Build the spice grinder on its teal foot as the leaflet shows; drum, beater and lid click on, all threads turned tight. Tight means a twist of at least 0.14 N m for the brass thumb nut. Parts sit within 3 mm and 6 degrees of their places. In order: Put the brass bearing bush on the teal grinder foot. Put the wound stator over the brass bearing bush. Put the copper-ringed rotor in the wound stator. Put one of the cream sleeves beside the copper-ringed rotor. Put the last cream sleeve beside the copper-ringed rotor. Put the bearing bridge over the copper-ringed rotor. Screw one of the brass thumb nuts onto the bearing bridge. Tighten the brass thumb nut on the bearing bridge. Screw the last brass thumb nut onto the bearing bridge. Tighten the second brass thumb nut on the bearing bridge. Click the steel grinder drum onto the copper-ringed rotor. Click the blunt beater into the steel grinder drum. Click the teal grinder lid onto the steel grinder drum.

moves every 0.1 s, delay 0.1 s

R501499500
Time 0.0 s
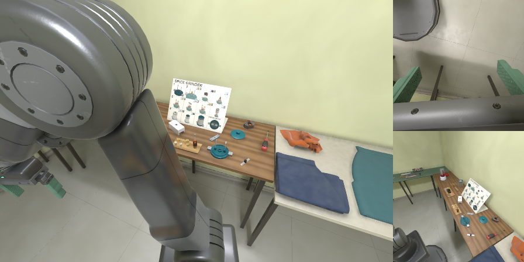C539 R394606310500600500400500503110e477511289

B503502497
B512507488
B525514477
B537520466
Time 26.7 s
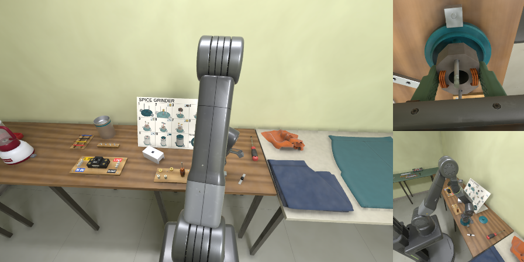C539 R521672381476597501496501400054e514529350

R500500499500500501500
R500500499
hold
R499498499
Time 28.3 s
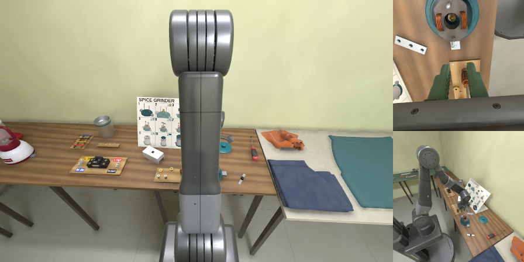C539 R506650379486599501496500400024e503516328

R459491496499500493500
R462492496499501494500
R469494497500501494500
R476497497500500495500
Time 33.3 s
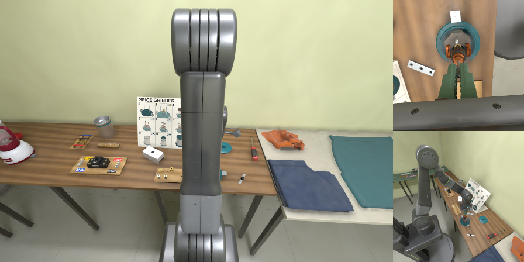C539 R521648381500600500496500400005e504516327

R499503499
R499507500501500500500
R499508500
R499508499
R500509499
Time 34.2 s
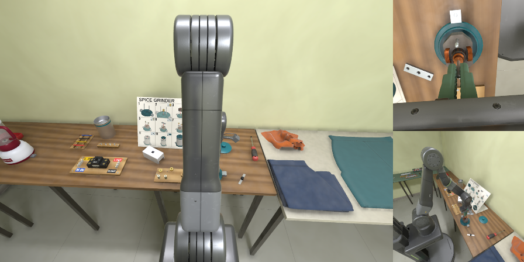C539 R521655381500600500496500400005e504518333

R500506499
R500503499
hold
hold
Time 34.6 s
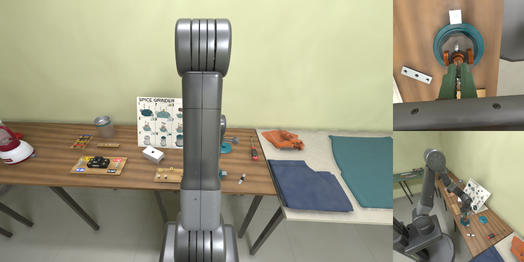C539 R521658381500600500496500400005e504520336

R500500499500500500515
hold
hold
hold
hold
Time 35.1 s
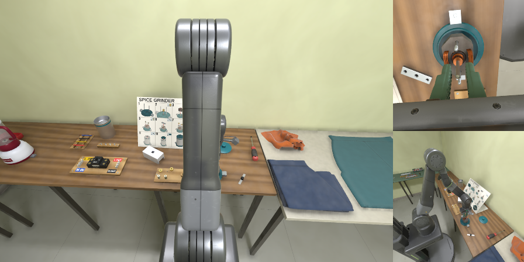C539 R521658381500600500496500400020e504520336

hold
R500498500
R500495500
R500491499
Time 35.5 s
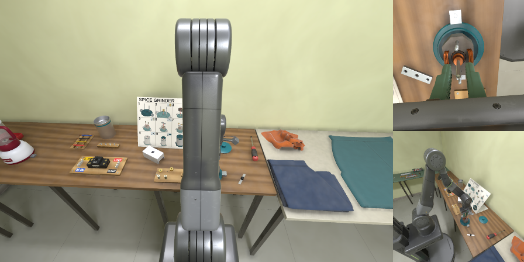C539 R521657381500600500496500400020e504520336

R500487498
R496483498500500500503
R489480498
R477486497500498500500
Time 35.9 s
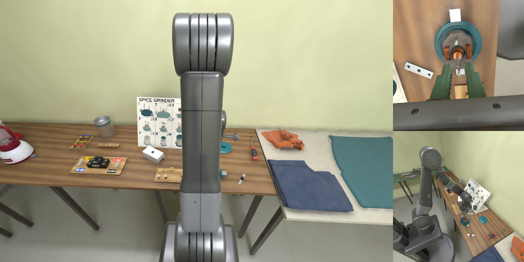C539 R519651381500600500496500400021e503517331

R464500495499497500500
R456511494499497500500
R454515494500497500500
R454516493500497500500
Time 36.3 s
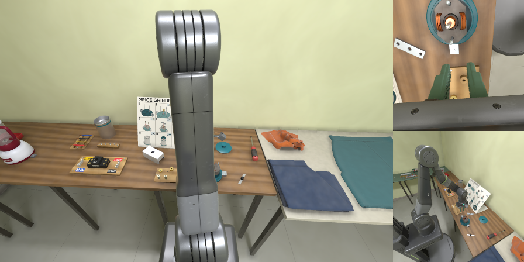C539 R504652379500600500500500400023e497516328

R454517493500497501500
R454516494500497501500
R455516494
R456516494500498501500
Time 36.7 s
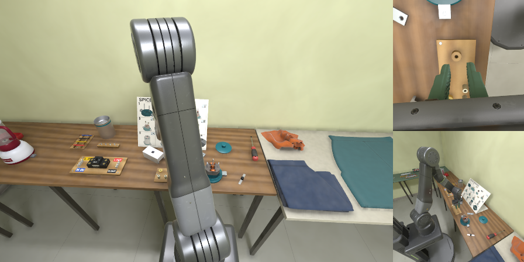C539 R484659376501600499504499400023e486519331

R458515494500497501500
R463514495500497501500
R469513496501498501500
R479512497
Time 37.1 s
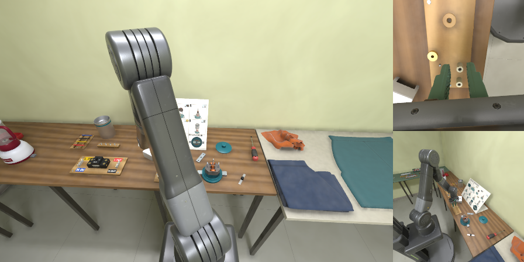C539 R466666374500600500508500400023e474523334

R490511498500499500500
R498508499
hold
R501500499
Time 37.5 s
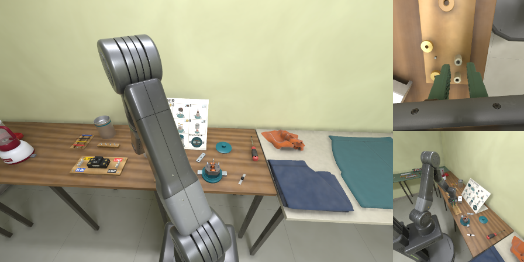C539 R462670373501600500509500400023e468527336

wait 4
R501499500
hold
hold
hold
R501505499
R501511499
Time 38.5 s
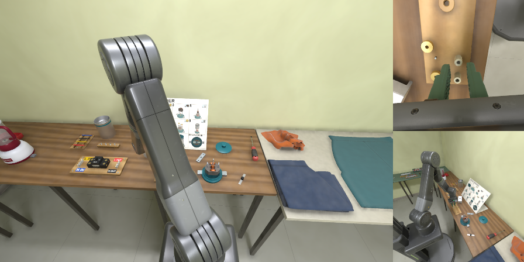C539 R462670373500600500509500400023e468527337

R501514500
R501514500500500501500
R501511500
R501508499
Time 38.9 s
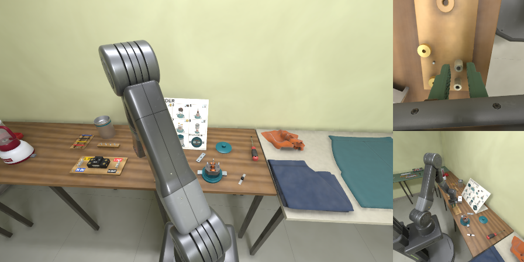C539 R462676373500600500509500400023e466531341

hold
R501501499
R501500499500500500486
hold
hold
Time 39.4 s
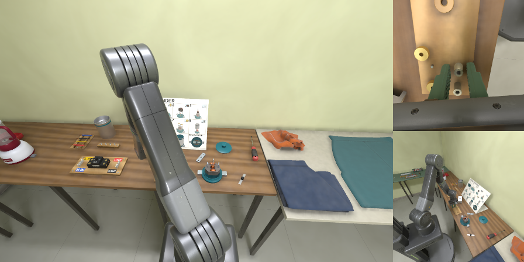C539 R462678373499600500509500400023e464532343

hold
hold
hold
R501498499
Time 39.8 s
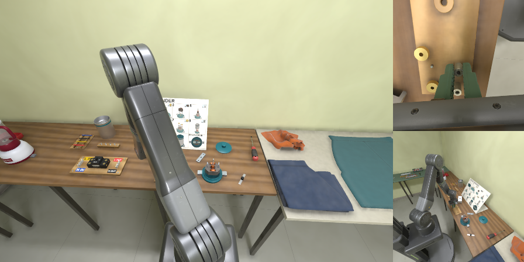C539 R462678373499600500509500400012e464532343

R501493499
R501487499
R505479500
R512473501
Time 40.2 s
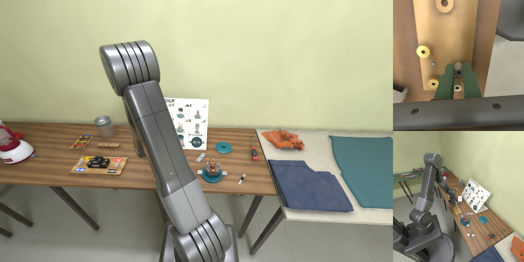C539 R463674373499600500509500400012e466530341

R526472502
R539476503
R545479504
R546480504500500499500
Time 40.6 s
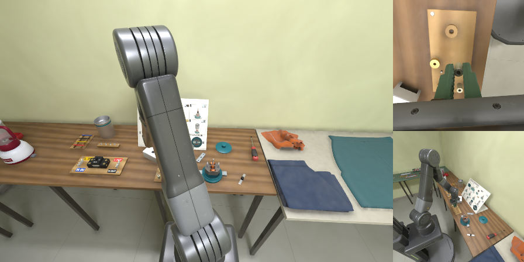C539 R475663375499600500509500400012e477523334

R546480504
R546480504
R547480504
R547481504
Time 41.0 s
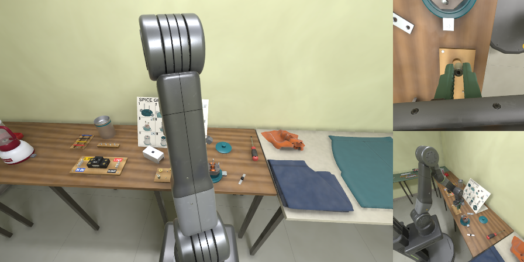C539 R495655377499600500509500400012e490518329

R546481505
R546482505
R546487504
R544494504
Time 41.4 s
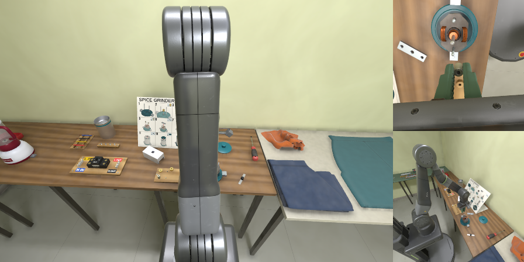C539 R515647379499600500509500400012e501515325

R534505503
R522515503
R510517501
R503513500
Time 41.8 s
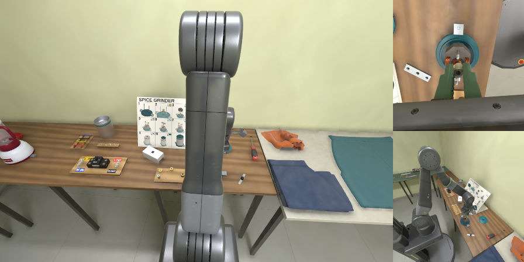C539 R528650380500600499509499400012e507517329

R499507499
R499502499
hold
hold
hold
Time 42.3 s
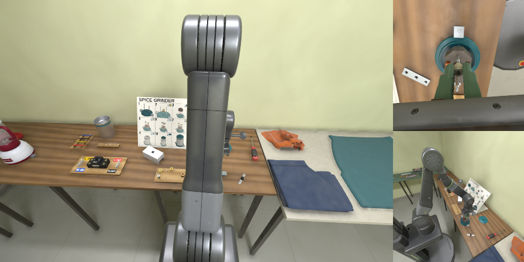C539 R528653380500600500509500400012e507518332

hold
R499500500
hold
R499499499
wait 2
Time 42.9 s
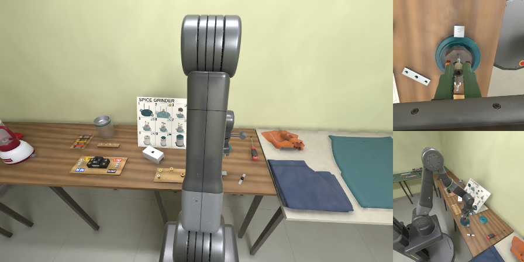C539 R528653381500600500509500400012e507518332

R500504499
R500508499501500501500
R500509499
R500508500
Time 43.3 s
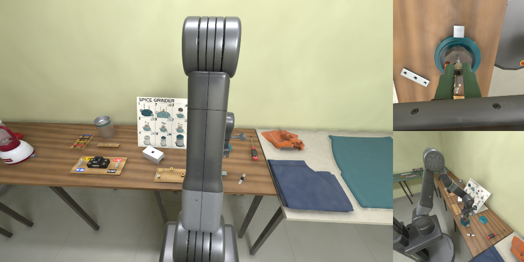C539 R528655380499600500509500400012e508519334

R500511500
R500515499
R500516499
R500515499
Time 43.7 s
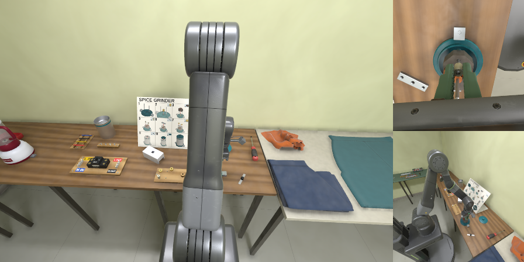C539 R528661380499600500509500400012e508521338

R499511499
R499507499
R500503499
R500501499
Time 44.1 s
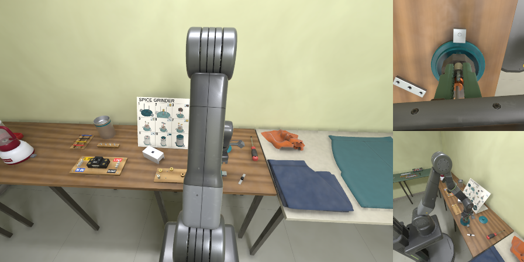C539 R528665380499600500509500400012e508524343

hold
hold
R500500499500500500510
R500500499500500500508
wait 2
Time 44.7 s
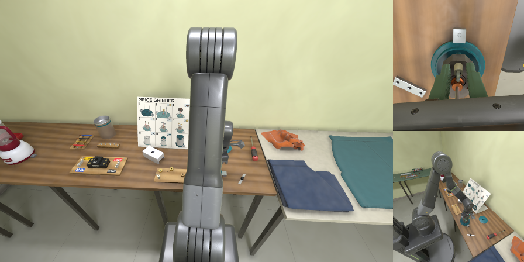C539 R528665380499600500509500400022e509524343

R500498499
R500494499
R500488499
R499482499
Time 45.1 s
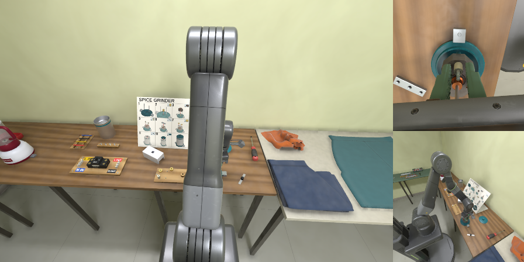C539 R528664380499600500509500400020e509524342

R498475499
R496466499
R485468498500500500503
R466481496499500499500
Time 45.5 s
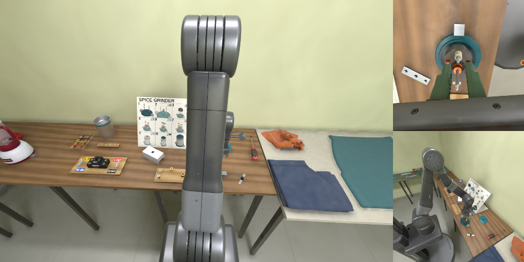C539 R526652380499600501509501400020e507518333

R453496496
R449507495
R449513495
R449515495
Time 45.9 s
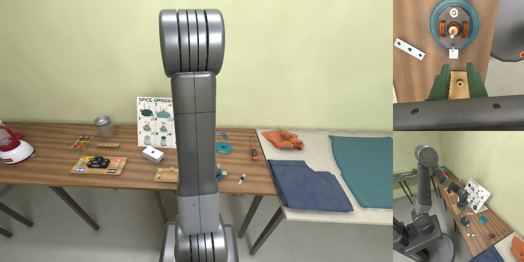C539 R507651379500600499509499400023e499516327

R449515495
R449516495
R449516495
R449516495
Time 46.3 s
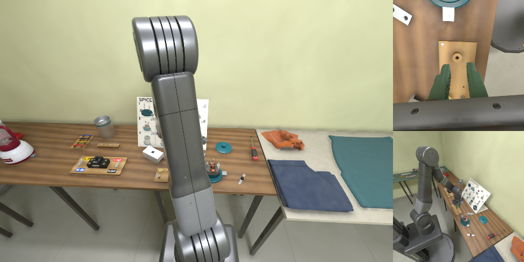C539 R485658377501600499509499400023e487518330

R449515495
R450515495
R456514495
R463513496
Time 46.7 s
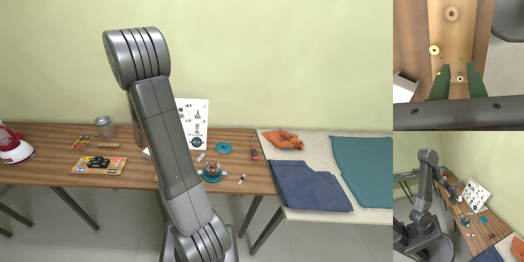C539 R463664375501600500509499400023e474523333

R474512497
R487512499
R496510499
hold
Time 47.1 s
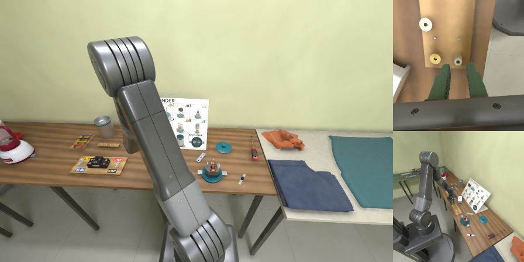C539 R454670374500600499509499400023e465527335

hold
hold
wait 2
R502499500
hold
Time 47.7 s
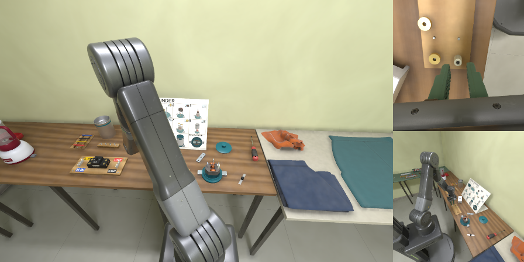C539 R453670374500600499509499400023e464528335

hold
hold
R501505499
R501511499501500500500
R500514500
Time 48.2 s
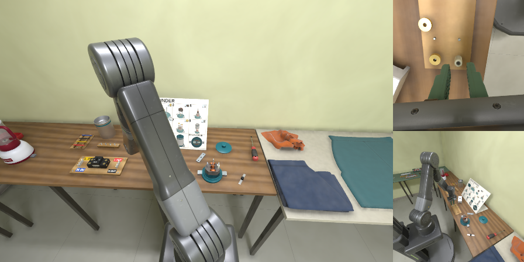C539 R454671374500600499509499400023e464529336

R500513500
R501511499
R501508499
hold
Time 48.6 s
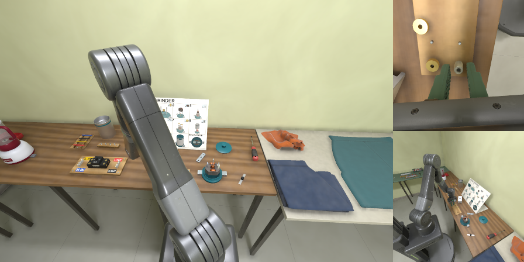C539 R454677374500600500509500400023e460532340

hold
R501499499500500500486
hold
hold
hold
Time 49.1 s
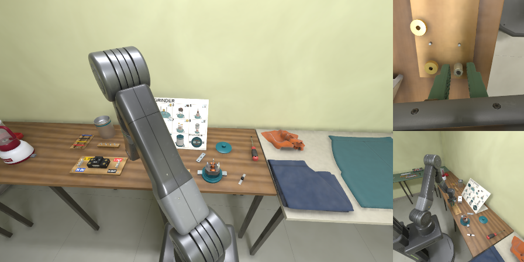C539 R454678374500600500509500400023e460533340

hold
hold
R500499500
R500494500500500500497
R502487499500500500497
